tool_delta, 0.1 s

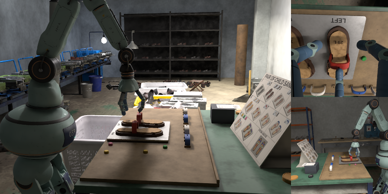R -76 343 1327, 5 100 0, 57 -3 82, 74, tips 0 -45 147, 39 23 147, -39 22 143. Base. Camera 1299, 0 21 98, 100 1 0

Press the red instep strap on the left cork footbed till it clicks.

R502498511503504500501t500500500i501500500m498502505 B500500500
